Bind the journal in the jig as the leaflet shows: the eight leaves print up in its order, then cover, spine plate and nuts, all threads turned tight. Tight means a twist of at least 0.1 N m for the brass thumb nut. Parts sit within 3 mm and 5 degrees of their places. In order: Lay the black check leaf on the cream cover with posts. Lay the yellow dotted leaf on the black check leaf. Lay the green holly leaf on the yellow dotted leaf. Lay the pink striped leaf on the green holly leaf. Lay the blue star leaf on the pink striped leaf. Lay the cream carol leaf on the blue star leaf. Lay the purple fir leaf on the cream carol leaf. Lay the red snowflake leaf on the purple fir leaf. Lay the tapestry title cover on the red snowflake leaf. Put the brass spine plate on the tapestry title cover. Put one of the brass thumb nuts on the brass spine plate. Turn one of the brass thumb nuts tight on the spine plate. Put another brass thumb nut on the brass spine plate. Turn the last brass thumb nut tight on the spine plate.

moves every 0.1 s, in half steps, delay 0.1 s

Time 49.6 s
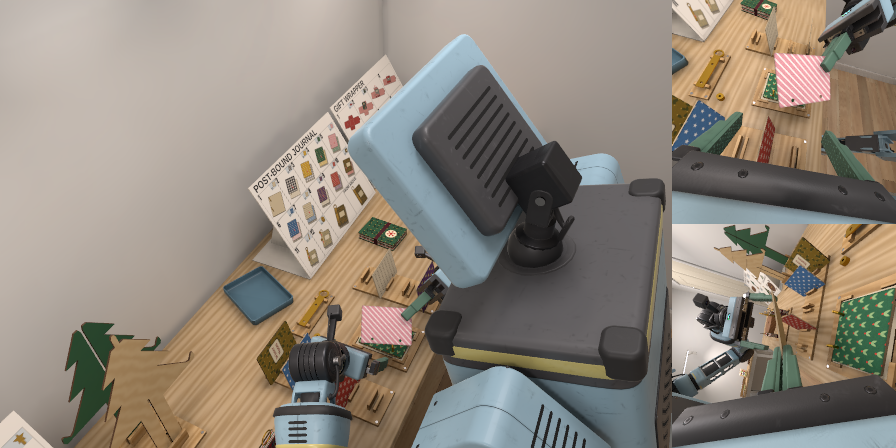C539 R521732450421523443491588548001e642715480 L496731426532571563589500455110e481720319

R507528533463544483500
R502532532463542485500
R500534529466538486500
R500534523474530489500
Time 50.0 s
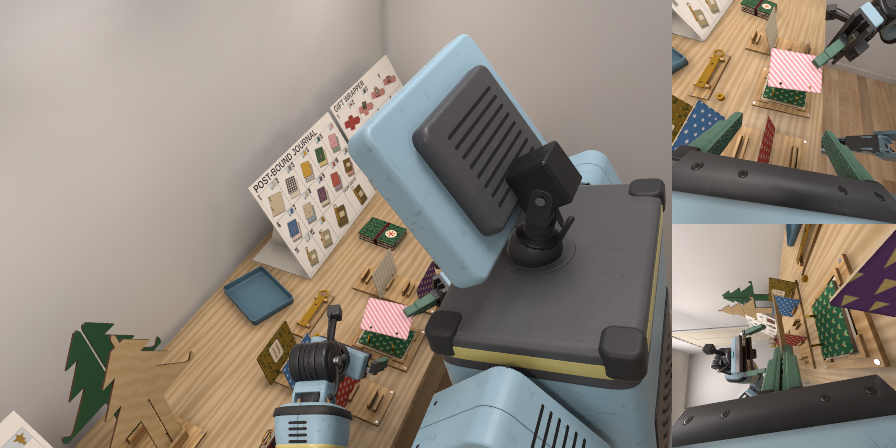C539 R522739457409520465513597521001e649715470 L496731426532571563589500455110e481720319

R499532512486518492500
R499526504
R499516502
hold
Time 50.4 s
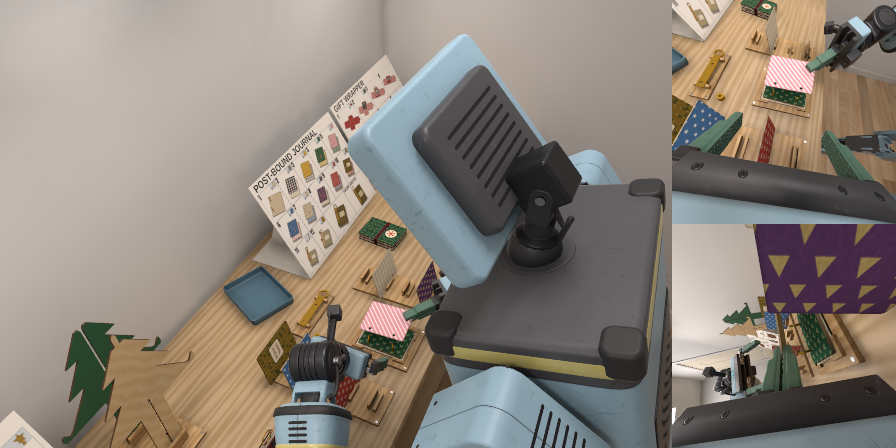C539 R522745459407521471518597513001e649717466 L496731426532571563589500455110e481720319

hold
hold
R499502498
R497504495499500502500
R498506493
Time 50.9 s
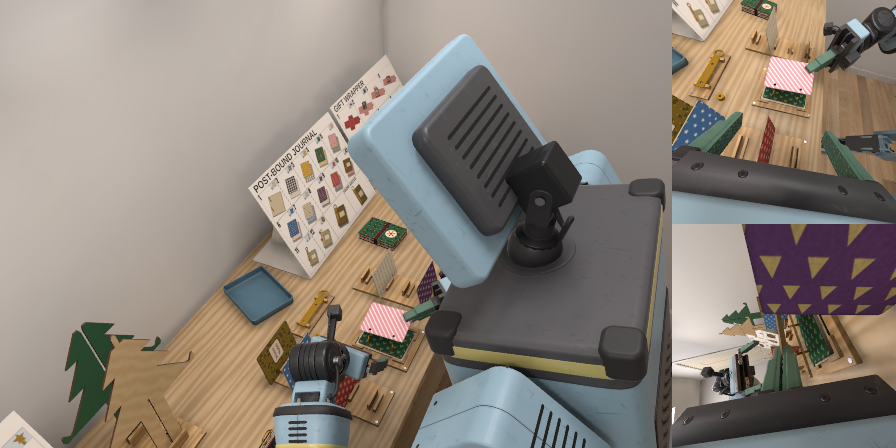C539 R522745458407521470517598513001e648718465 L496731426532571563589500455110e481720319

R498508493
R496508493
R497508495498498501500
R499506498
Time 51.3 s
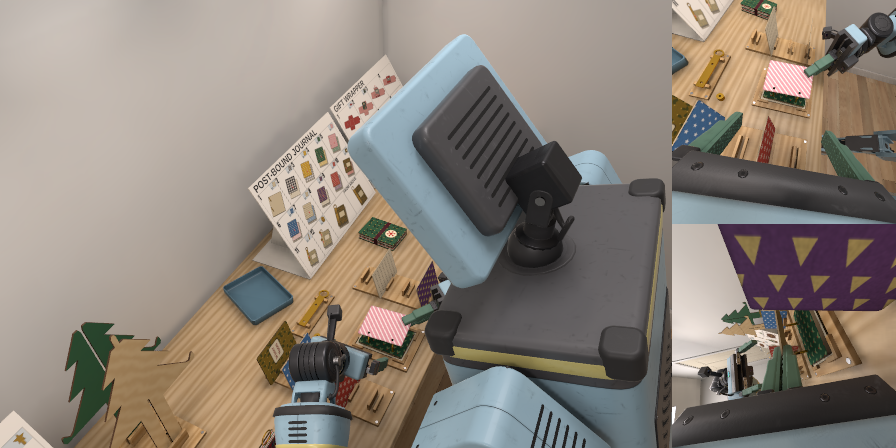C539 R521747457407520470517598513001e647719463 L496731426532571563589500455110e481720319

R500508500500500500500
R500510500
R500510500
R500510500
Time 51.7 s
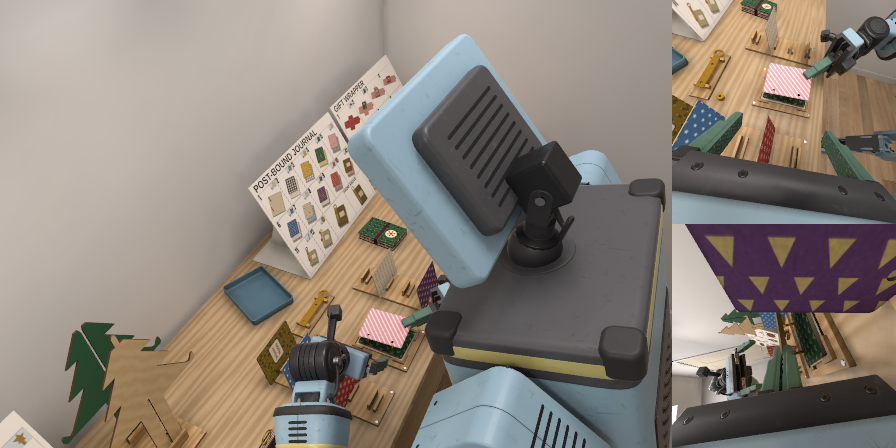C539 R521749457407520470517598512001e647720462 L496731426532571563589500455110e481720319

R500508500
R502508501
R502506501
hold
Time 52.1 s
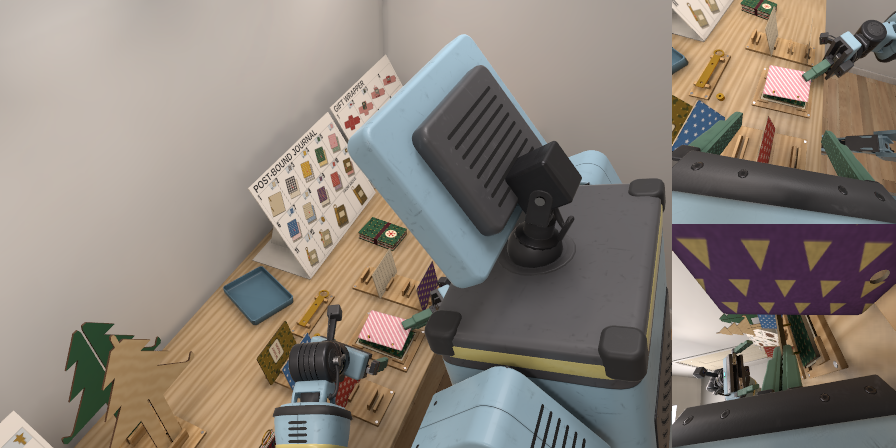C539 R521750457407520470516598512001e647721460 L496731426532571563589500455110e481720319

hold
R499500502500500500529
hold
hold
hold
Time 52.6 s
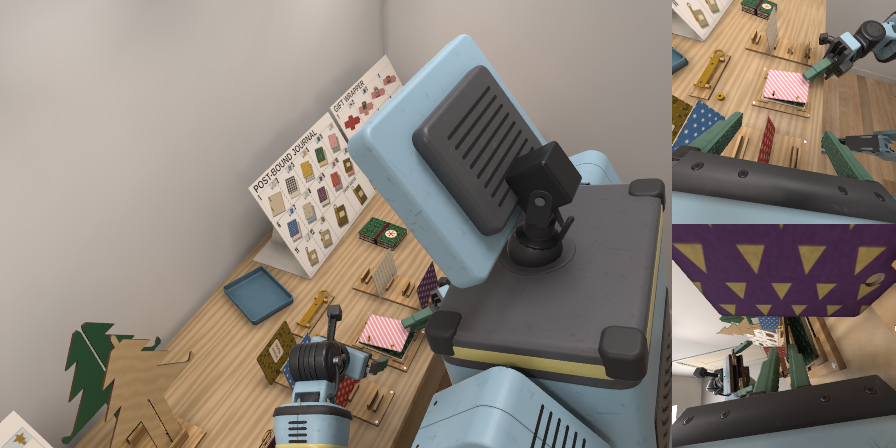C539 R521750457407520470516598512028e647721460 L496731426532571563589500455110e481720319

hold
hold
hold
R505500512
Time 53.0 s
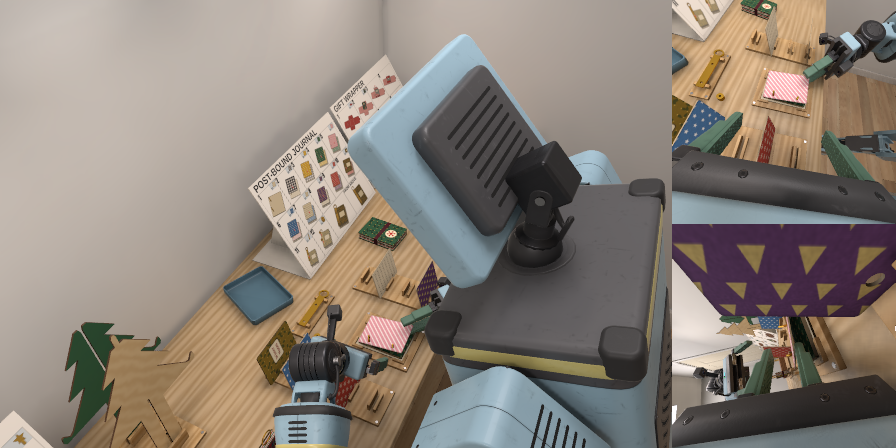C539 R521750457407520470516598512030e647721460 L496731426532571563589500455110e481720319

R514500525
R522498533
R526492534502498501496
R521474522513488504500
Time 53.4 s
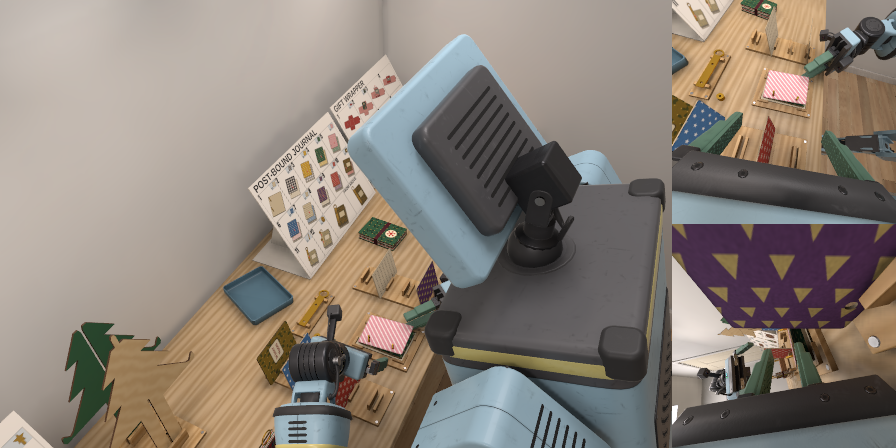C539 R525750462407520469517598513028e649719460 L496731426532571563589500455110e481720319

R510456507526476505500
R497446495533468507500
R485442487539462509500
R469446483541458509500
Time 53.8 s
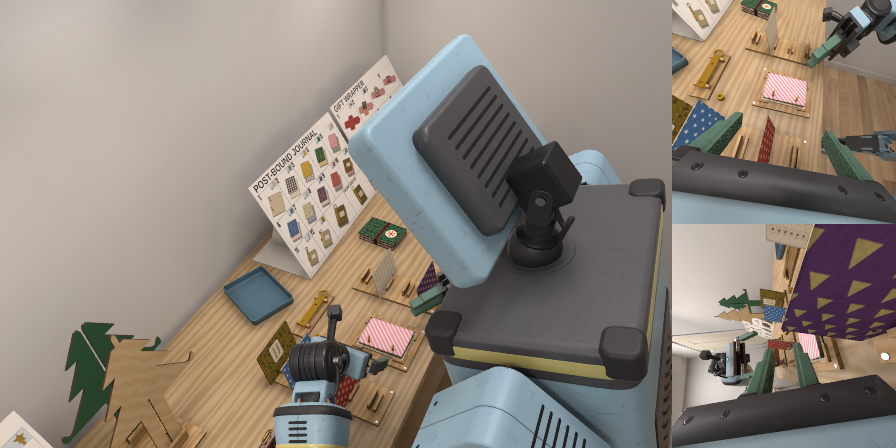C539 R526740463413523457508594535026e648714474 L496731426532571563589500455110e481720319

R455452481540456511500
R442462484538456513500
R434472490536458512500e394528553
R427482492536456512500e374552521
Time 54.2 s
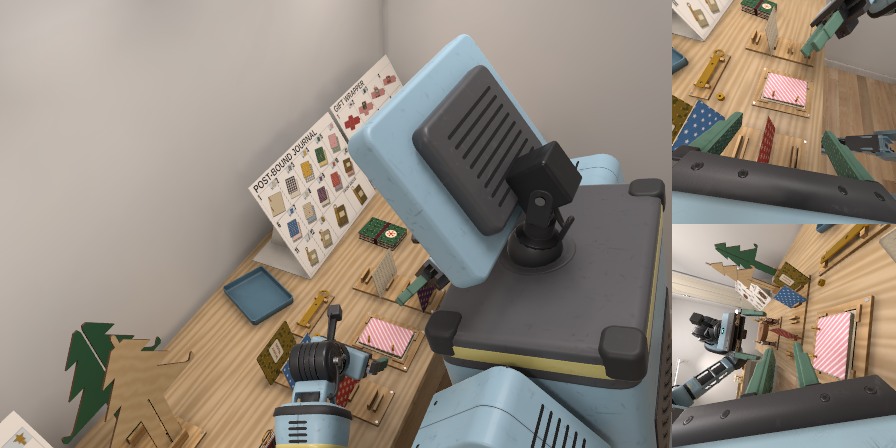C539 R515730460428532439484578560026e629716491 L496731426532571563589500455110e481719319

R419488492536456512500e358552510
R413494492534456514500e351528519
R410500496534454514500e352502525
R409506498536454514500
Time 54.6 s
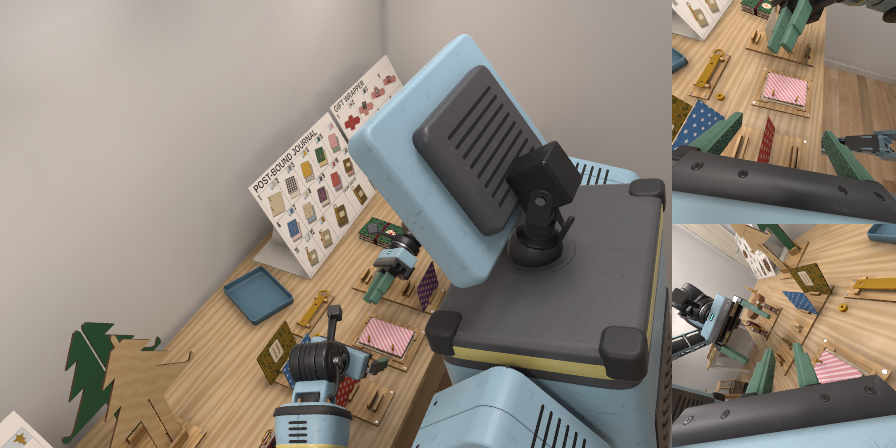C539 R497728458447544427455558568026e597723494 L496731426532571563589500455110e481720319

R412510496536454514500
R418514496536454514500
R424516496536454514500
R434520492534458514500
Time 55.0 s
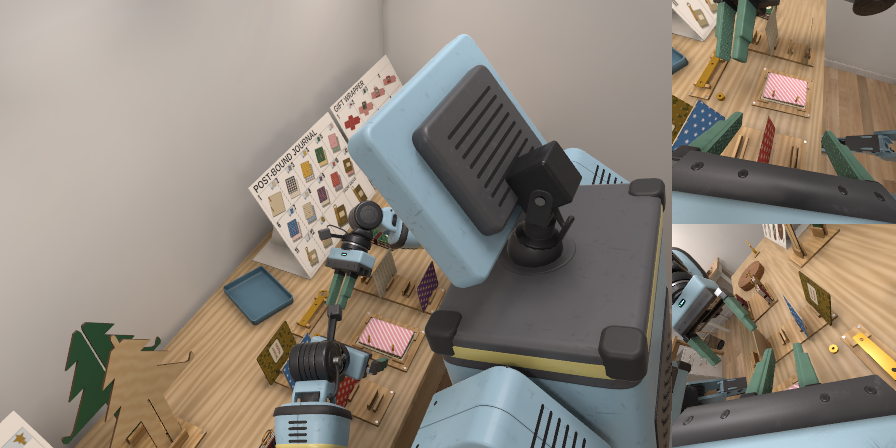C539 R478731457469559426427535558026e567716494 L496731426532571563589500455110e481719319

R447524487528466510500
R466526482517480507500
R482526476
R495518482502500501500
